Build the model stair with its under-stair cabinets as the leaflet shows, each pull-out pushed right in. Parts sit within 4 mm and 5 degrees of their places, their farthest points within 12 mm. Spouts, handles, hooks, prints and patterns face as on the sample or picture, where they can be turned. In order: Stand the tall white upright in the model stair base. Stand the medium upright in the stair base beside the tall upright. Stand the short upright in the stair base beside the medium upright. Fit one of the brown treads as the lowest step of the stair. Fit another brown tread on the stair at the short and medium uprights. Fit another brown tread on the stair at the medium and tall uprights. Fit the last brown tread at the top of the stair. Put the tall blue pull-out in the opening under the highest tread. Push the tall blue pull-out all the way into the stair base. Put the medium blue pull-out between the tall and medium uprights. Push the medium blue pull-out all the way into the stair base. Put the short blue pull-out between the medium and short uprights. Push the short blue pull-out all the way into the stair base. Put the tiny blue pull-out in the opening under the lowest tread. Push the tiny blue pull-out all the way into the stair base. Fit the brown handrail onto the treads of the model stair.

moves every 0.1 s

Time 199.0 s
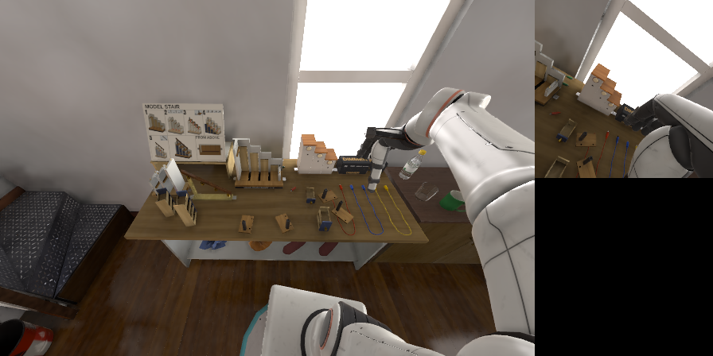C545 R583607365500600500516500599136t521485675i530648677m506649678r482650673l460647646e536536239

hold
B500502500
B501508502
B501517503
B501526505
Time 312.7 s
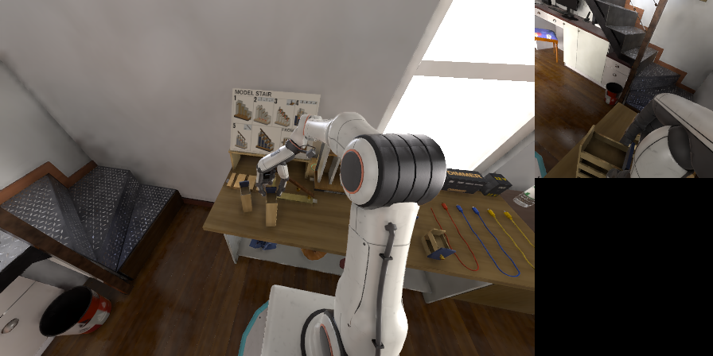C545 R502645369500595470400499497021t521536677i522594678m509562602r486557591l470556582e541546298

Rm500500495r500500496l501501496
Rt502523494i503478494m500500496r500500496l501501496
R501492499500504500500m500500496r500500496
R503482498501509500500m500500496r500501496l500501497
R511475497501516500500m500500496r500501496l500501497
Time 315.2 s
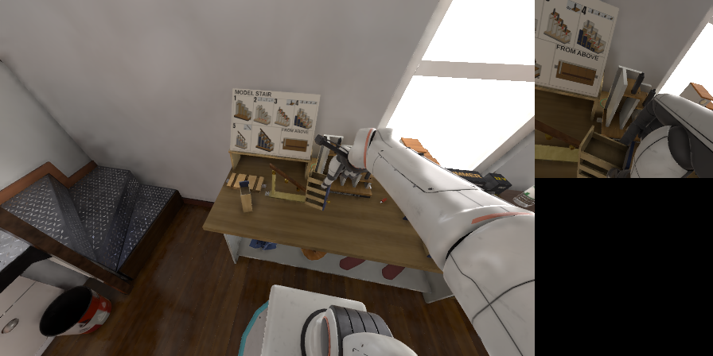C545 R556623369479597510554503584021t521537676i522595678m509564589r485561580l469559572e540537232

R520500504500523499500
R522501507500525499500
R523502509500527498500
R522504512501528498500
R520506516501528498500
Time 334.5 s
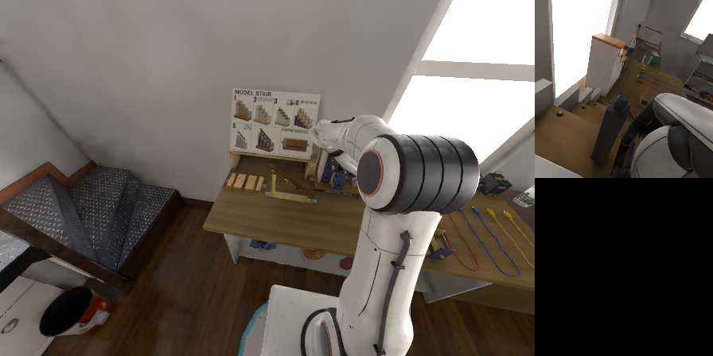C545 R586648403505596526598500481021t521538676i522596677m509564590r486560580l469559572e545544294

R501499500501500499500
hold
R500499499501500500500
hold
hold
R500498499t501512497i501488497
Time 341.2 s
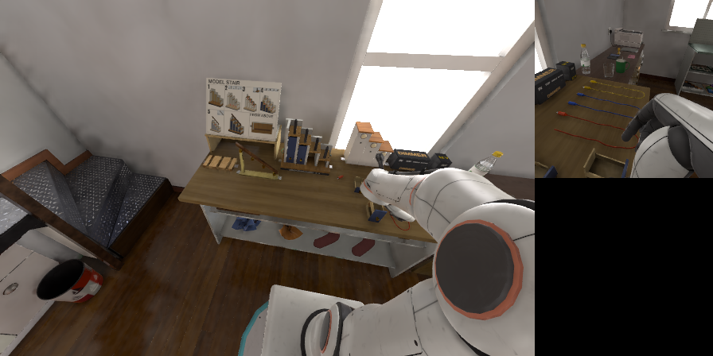C545 R618649363511587547598500478042t521523677i522611678m509562606r486557594l470555585e545534259

hold
hold
hold
hold
R501506500t500502500i500499500
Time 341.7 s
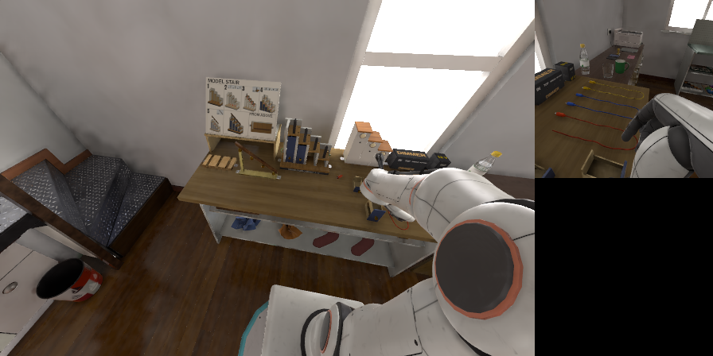C545 R618649363511587547598500478042t521523677i522611678m509562606r486557594l470555585e545534258

R501514501t500506500i500495500
R501521501
R501525501t500505500i500495500
R500525501t500504500i500495500
R500524500t500504500i500495500
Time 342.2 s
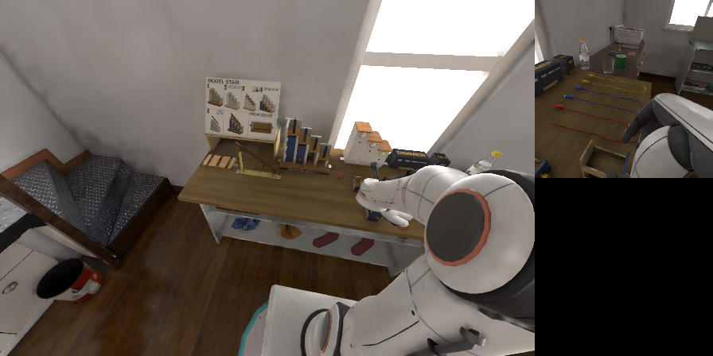C545 R618661363511588547598500478033t521529677i522605678m509562605r486557594l470555585e549535267

R500520499t500504500i500495500
R500516499t500504500i499494500
R500509499t500504500i499494500
Rt500504500i499494500
Rt500504500i500494500
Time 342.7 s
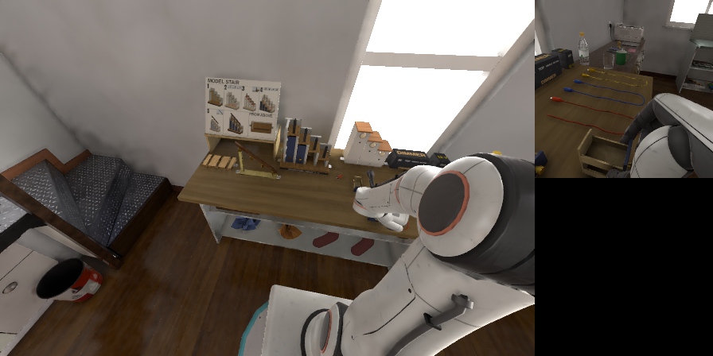C545 R618668363511588547598500478024t521535677i521598679m509562605r486557594l470555585e551536273

Rt500499500i500498500
Rt500508498i501490497m500500498r500500498l500500499
R500499500t501516496i502483495m500499495r500500496l501500496
Rt502524494i503478493r500500496
Rm500500495r500500496l501501496
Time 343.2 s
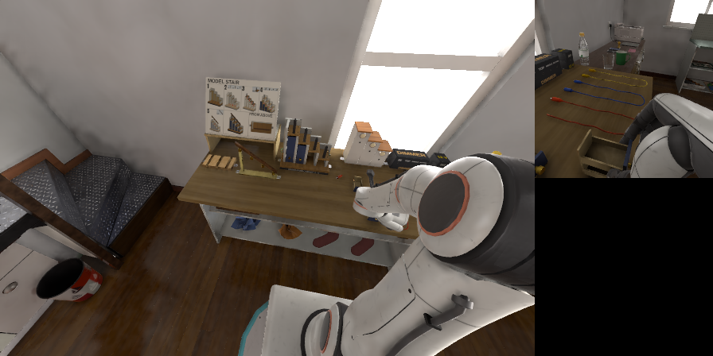C545 R618668363511588547598500478020t521536676i522594678m509561601r486557590l470555581e551536273

Ri503479494m500500495r500500496l501501496
R499493501r500500496
R496486505500499500500m500500496r500501496l501501497
R487478518m500500496r499501496l500501497
R476473532
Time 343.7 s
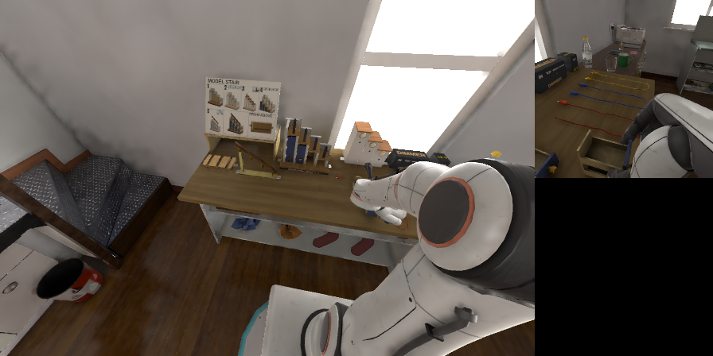C545 R614661369511587547598500478021t521536676i522594678m509561594r486558584l470557576e549536270

R468471539499499501500m500500496r499501496l500501497
R463473538
R460479536499498501500m500501497l500501498
R457486536m500502498r500502498l500501498
R456493536500498501500
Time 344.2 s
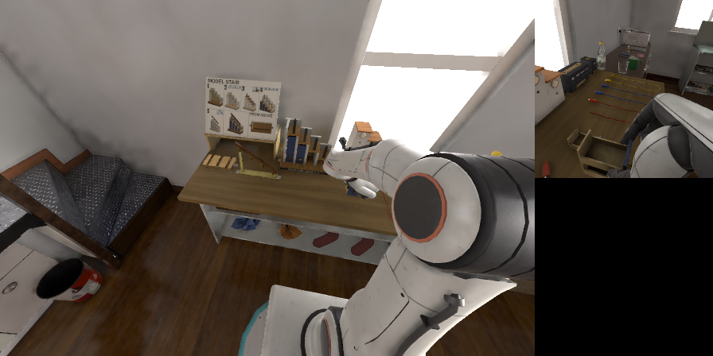C545 R593650388510588546598499480021t521536676i521594678m509563590r486559580l469559573e546537275

R455499538499498501500
R455503539r499502499
R457506539
R459507539500498501500
R459508541
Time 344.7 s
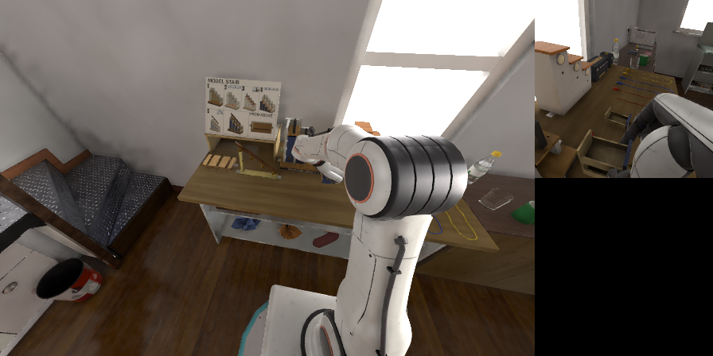C545 R569653409509589544598499481021t521536676i521594678m509563589r485561579l469559572e540543293

R461510540500498501500
R464511539
R474508530500499501500
R485505519
R494501508
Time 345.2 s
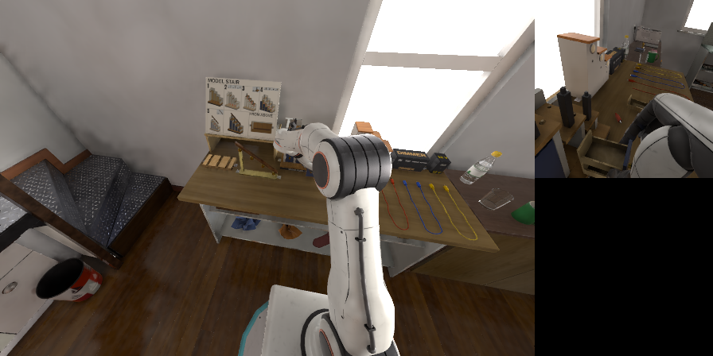C545 R555657424509590542598499482021t521536676i521594678m509563589r485561579l469559572e534553308

R499500502501499501500
hold
hold
hold
hold
R502498498
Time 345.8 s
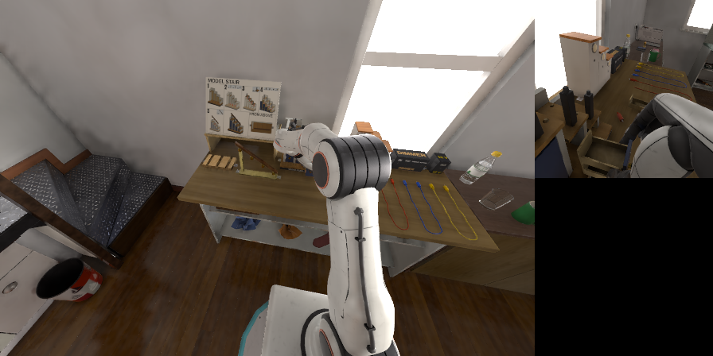C545 R554658425508590543599500483021t521536676i521594678m509563589r485561579l469559572e533554309

R502497498
hold
hold
hold
R501503500502501500500
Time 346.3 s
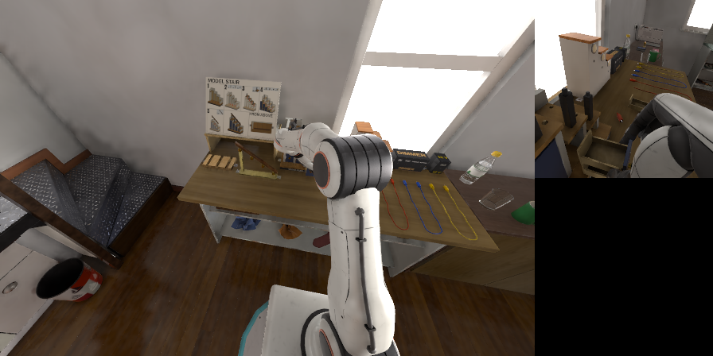C545 R555657425508590543598500483021t521536676i521594678m509563589r485561579l469559572e534553308

R501506502503503500500
R502506508
R503501515
R505500518
R505499521
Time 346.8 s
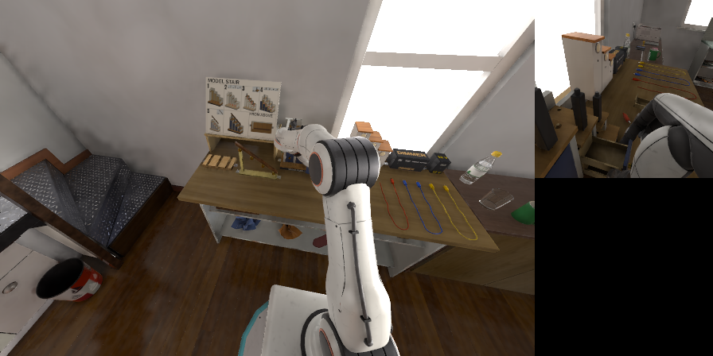C545 R556660431509589545598500480021t521536676i521594678m509563589r485561579l469559572e533558314

R504500521501500500500
R504500519503500500500
R503500514504500499500t503523494
R503500508504499499500
R501500503
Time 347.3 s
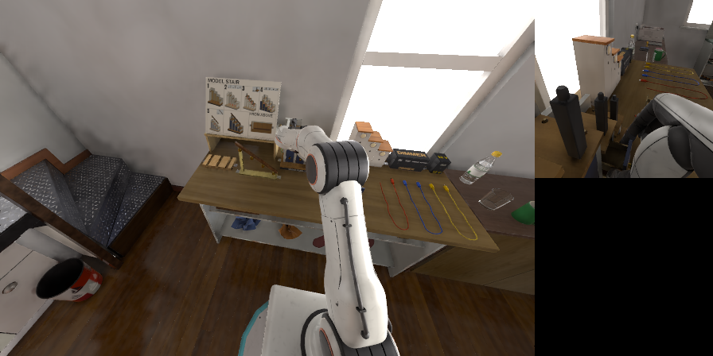C545 R557661441509587548598500481021t522536676i521594678m509563589r485561579l469559572e533563319

hold
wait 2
R501498499t502518496i502485496
Rt501506499i501495499
R500498498500501500500t500499500i500501500
R500498496500500500500t500498500i500501500
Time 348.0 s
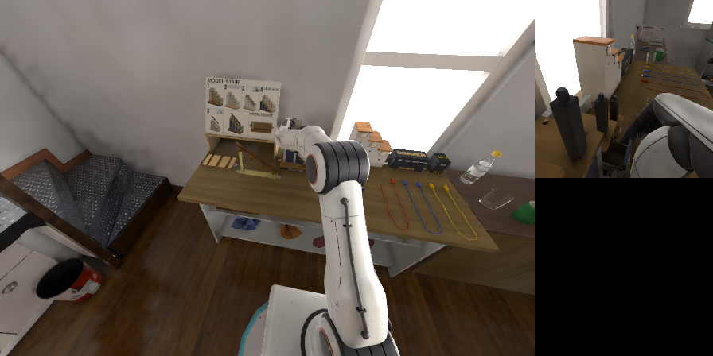C545 R557660441509587549598500481022t522536676i521595678m509563589r485561579l469559572e533563319

R499497489501497500500t500498500i500501500
R498495480502493499500t500498500i500502500
R497493472503490499500t500495500i500506500m500499502r500499502l500499502
R494492470504488499500t500493500i500509500m500499508
R487495478502492499500m500499508r500497509l500499506
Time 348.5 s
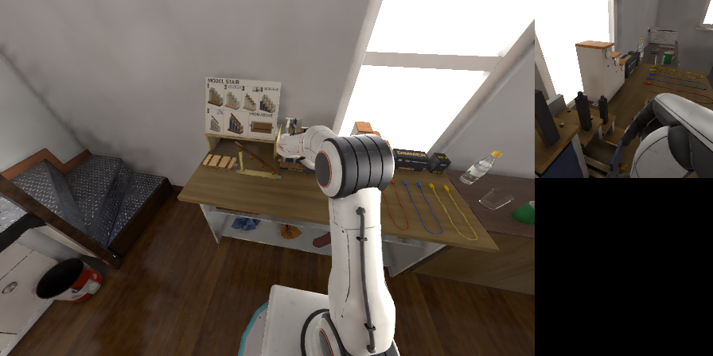C545 R555658431503584554600500494031t521530676i521602678m509562592r485560581l468558573e535552307

R481498490500497500500t500497500m500500509r500498506l502496506
R478500501m500500508r501496507l502498508
R481499505m500500507r501498505
R489499508l500501504
R499499511r500500503l500500503
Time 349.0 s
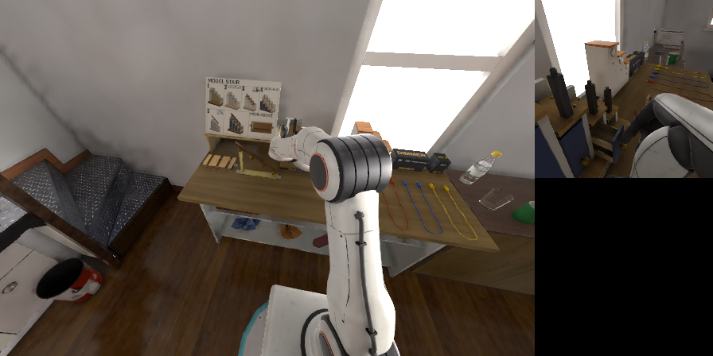C545 R546657431502584554600499497036t522526676i521606678m509562604r487556591l470556582e532552307

R503499513m500500501r499501502
R504499515r499501502
R504499516
R505499515
R505498514
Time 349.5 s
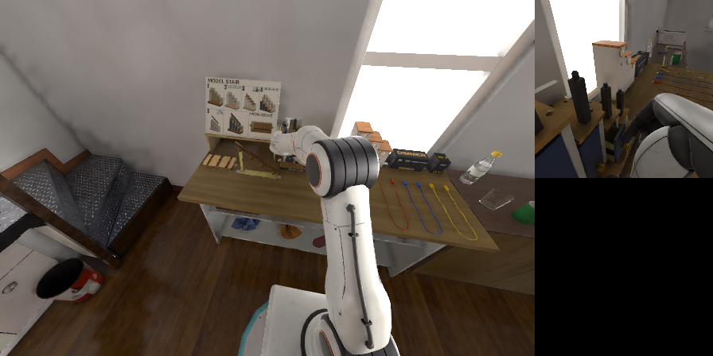C545 R547658438502585553600499497036t522526676i521606678m509562605r486557593l470556585e532557312

R504498512
R502498511
R502499508
R502499504
R501499501
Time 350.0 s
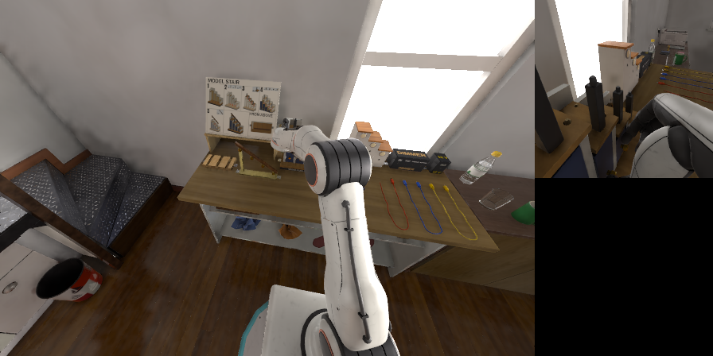C545 R548658444502585553600499497036t522526676i521605678m509562605r486557593l470556585e532560316

hold
R501499500
R501499499t500497500i501504500
R500498493500500500500t500496500i501507500
R502496486500501500500
R515497480499502500500
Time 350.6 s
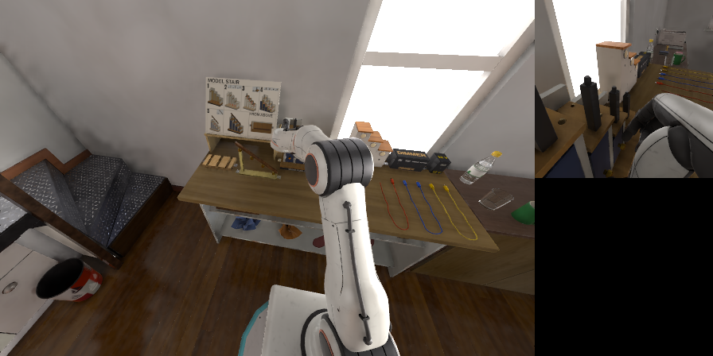C545 R548657443503585553600499496041t521524676i522610678m509562605r486557593l470556585e532558314

R531498476499503501500i499500500
R544500473499504501500
R550501471498505500500i500499500
R553502470498506500500
R552502471498507500500
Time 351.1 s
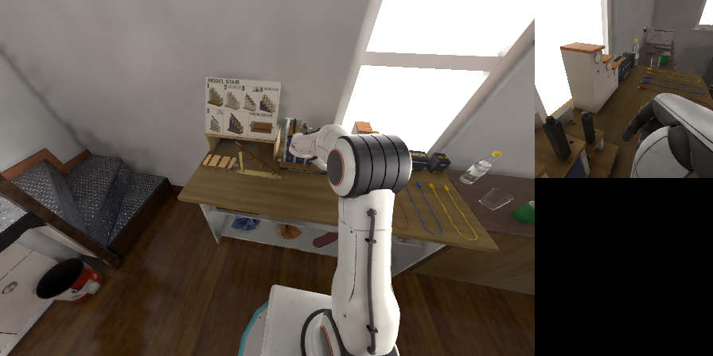C545 R571658428506586551599500488043t522522676i521611678m509562605r486557593l470556585e540551306

R552503471498507500500
R553504472498507500500i500499500
R553506472498506500500
R552506472499505500500
R553508471499504499500
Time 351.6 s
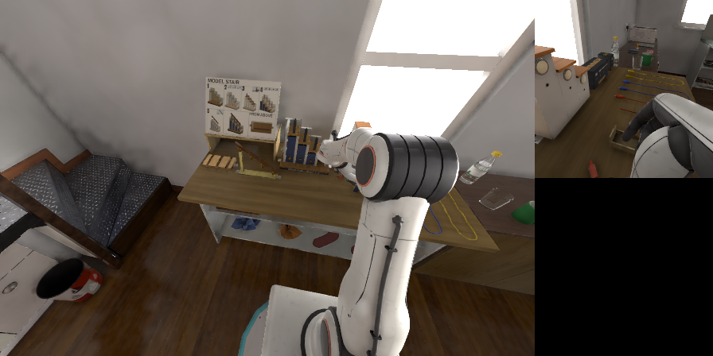C545 R600661414510587548597501478042t522522676i522610678m509562605r486557593l470556585e550548301

R549508472499503499500
R535507480
R519504489
R507502495500501499500
hold
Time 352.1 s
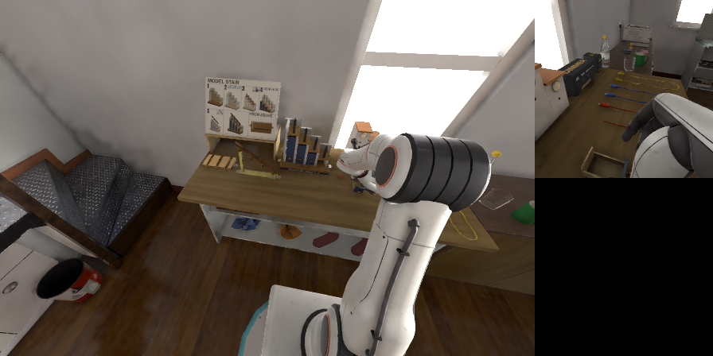C545 R616664405511588547597501475042t522522676i522610678m509562605r486557593l470556585e555547299

hold
hold
hold
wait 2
R499499500
hold
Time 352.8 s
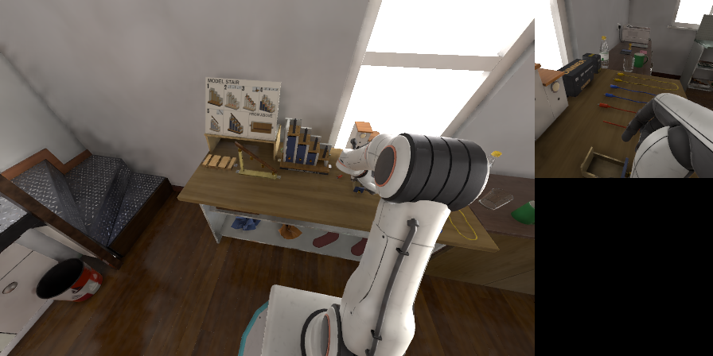C545 R616664405512588547597500475042t522522676i522610678m509562605r486557593l470556585e555547299

hold
hold
R501506499t500506500i500496500
R501515499500499500500
R501523499i500496500
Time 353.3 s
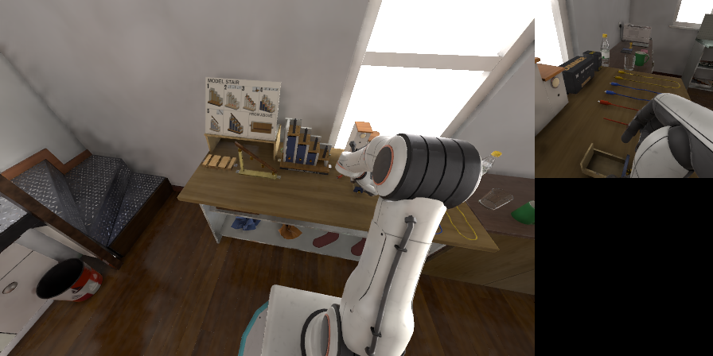C545 R616669405512588547597500476036t522527676i522607678m509562605r486557593l470556585e555548301

R500525499501499500500t500504500i500496500
R500523499t500504500i500496500
R500517499t500504500i500496500
R500509499t500504500i500496500
Rt500504500i500496500
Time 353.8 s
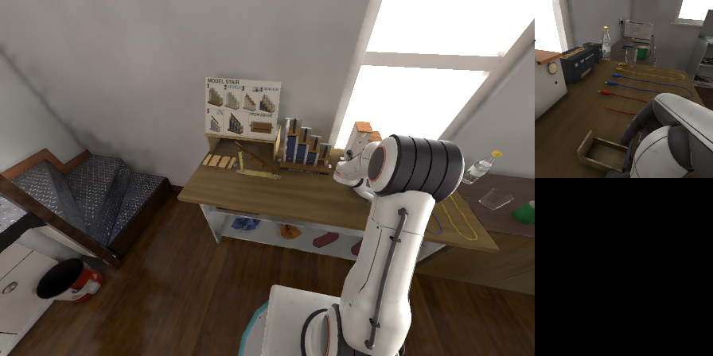C545 R616679405511587547597500476028t522533677i522602678m509562605r486557593l470556585e557552306

Rt500504500i500496500
Rt500504500i500496500
Rt500504500i500496500
Rt500504500
Rt500503499
Rt501511497i501489497m500500497r500501497l501500497
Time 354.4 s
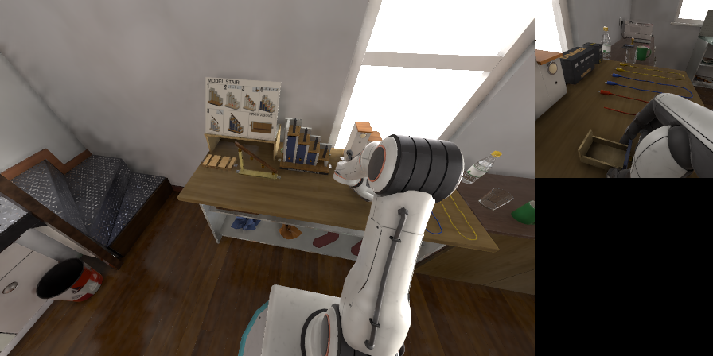C545 R616678405511587547597500476022t522537677i522598678m509562605r486557593l470556585e557552306

Rt501519495i502480495m500499495r500500496l501501496
Rt501520495i502478494r500500496
R499498499t501521495m500500495r500500496l501501496
R498493499m500500495r500501496
R493487500i503480495r500501496l501501497
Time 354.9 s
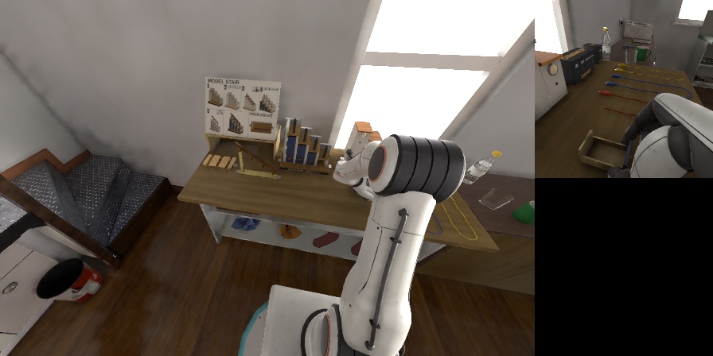C545 R615677405511587547597500476020t521538676i521596677m509562597r486557587l470557579e557552306

R477481502m500500496r500501496l500501497
R459478504m500500496r500501496l500501497
R448478507499499499500
R445481509498498500500m500501496r500501497l500501497
R445486513498497501500
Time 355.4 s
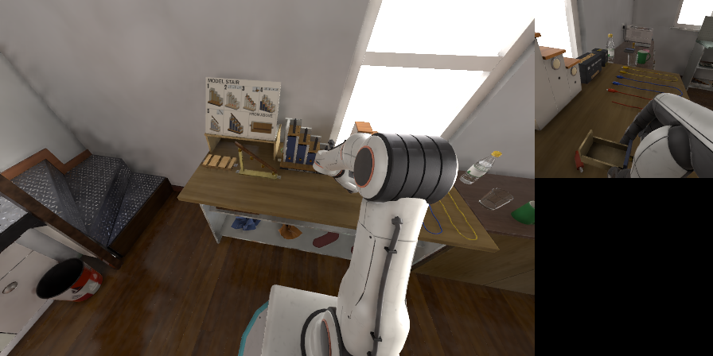C545 R595667408512588546597499477020t521538676i521597678m509562592r486558582l469558575e548548301

R447490518498496502500m500501497r499502498l500501497
R451499526497496502500m500502498r499502498
R458506531498497502500
R471509527499497501500
R485506519
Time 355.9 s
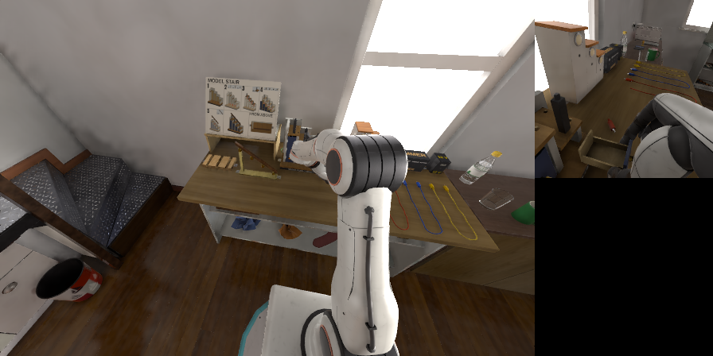C545 R571668421509590543598499482021t521538676i521597678m509564589r486560580l469560572e540553309

R495503509500499501500
R499500503
hold
hold
R499502500502500500500
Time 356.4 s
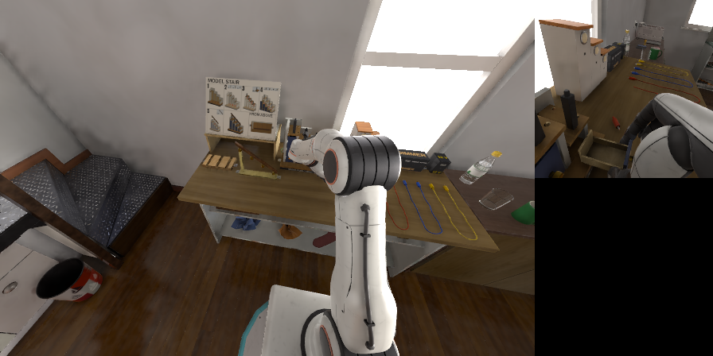C545 R570668423508590544599500483021t521538676i521597678m509564589r486560579l469560572e539555311

R498504503503501500500
R500504507
R502501511501501500500
R504499515
R504499518
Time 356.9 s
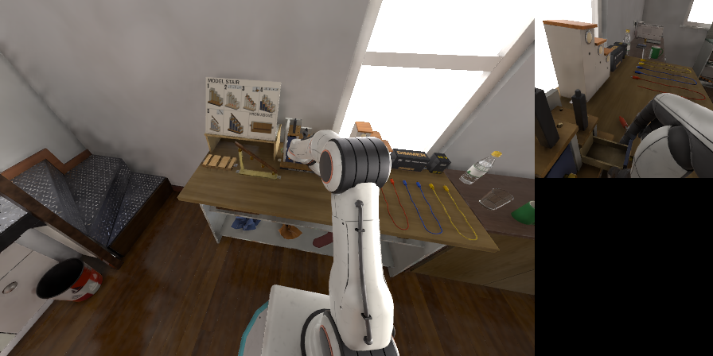C545 R570670430508589545598500481021t521538676i521597678m509564589r486560579l469560572e539558315

R504500520501500500500
R504501519502500500500
R503500515503500499500
R502500509504500499500
R501500504
